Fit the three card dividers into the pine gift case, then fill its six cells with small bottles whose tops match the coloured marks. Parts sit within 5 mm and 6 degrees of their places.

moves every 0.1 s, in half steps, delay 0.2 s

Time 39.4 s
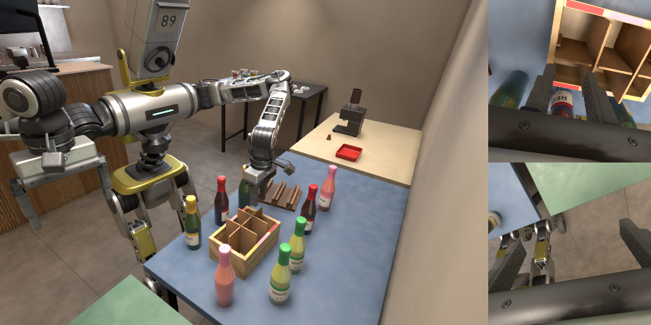C529 R422582348500600500431500427110e354546362 L517626417499600500439499421033e533552482

L590478553501500499510e508496561
L590480553e504494554
L589480552
L590480553
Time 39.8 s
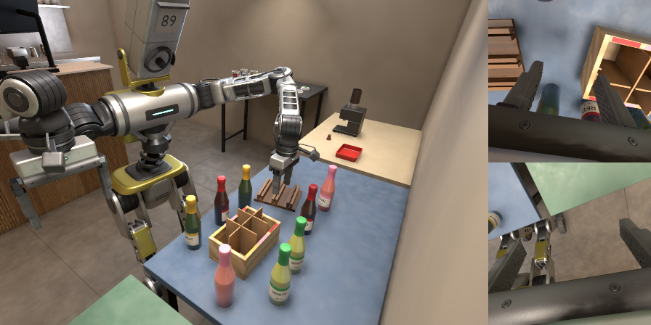C529 R422582348500600500431500427110e354546362 L536621428499600500439500421060e536551497

L590478553
L589478552
L589478552
L590478553
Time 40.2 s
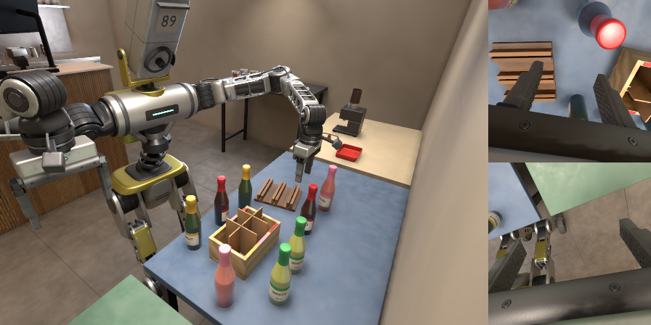C529 R422582348500600500431500428110e354546362 L556617440499600500439500421060e537552507

L589480552
L586484549
L577488544
L554500533
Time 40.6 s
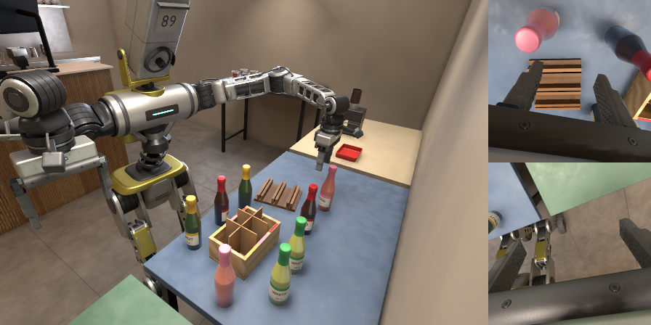C529 R422582348500600500431500428110e354546362 L575612451499600500439499421060e537553512

L532510519
L514508508
hold
hold
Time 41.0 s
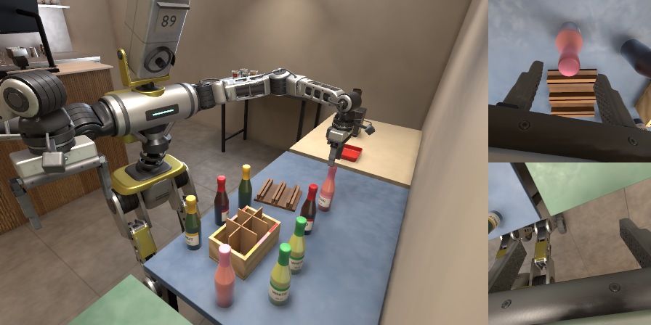C529 R422582348500600500431500427110e354546362 L585612457499600500439500421060e537555510

hold
L499514499
L499530499e500504500
L500554500
L500564497499500499500
